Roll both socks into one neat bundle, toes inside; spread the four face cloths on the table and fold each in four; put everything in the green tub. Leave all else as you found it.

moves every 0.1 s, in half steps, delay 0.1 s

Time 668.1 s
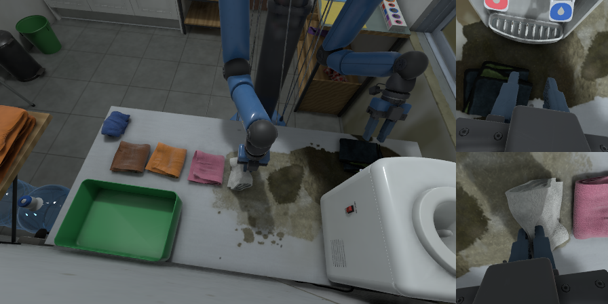C563 R522676320495600500400495507010e512635397 L626651336492585447401500516036e608642431

R486464482500464500500
R488468482498464502500
R489476486495466507500
R491480487494466511500
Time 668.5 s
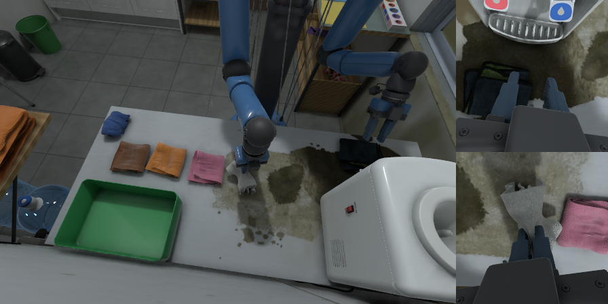C563 R519668316494600497403493478010e512633393 L626651336492585447401500516036e608642431

R492482489493468514500
R494484489493468514500
R493484487493466514500
R491482487492466512500
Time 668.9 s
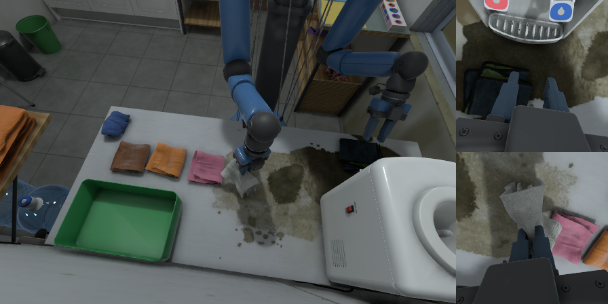C563 R518665314487599491410484458010e513633393 L626651336492585447401500516036e608642431

R492484489492468512500
R493484487493468514500
R493484487493468514500
R493484487492468512500
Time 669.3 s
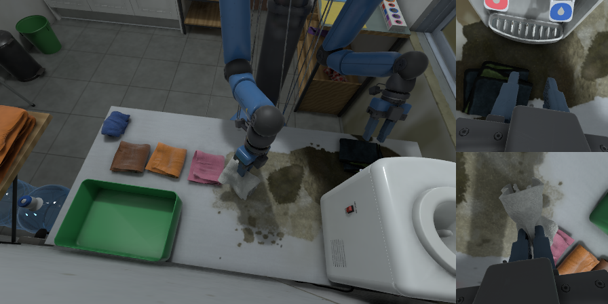C563 R516661311481596481426473439010e514634395 L626651336492585447401500516036e608642431

R493482487492466510500
R491482485489466508500
R489482486487468509500
R489482486487468507500
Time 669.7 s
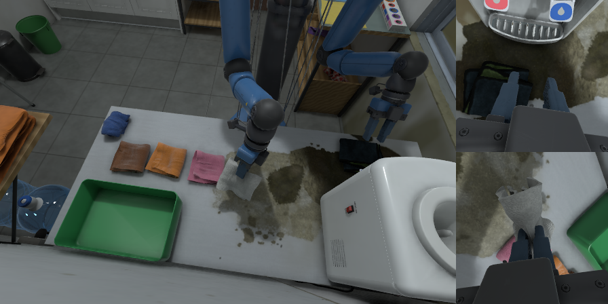C563 R514657308480593470445464425010e513635397 L626651336492585447401500516036e608642431

R489482486487466507500
R489484486487466505500
R489484486487468505500
R491484485489468506500
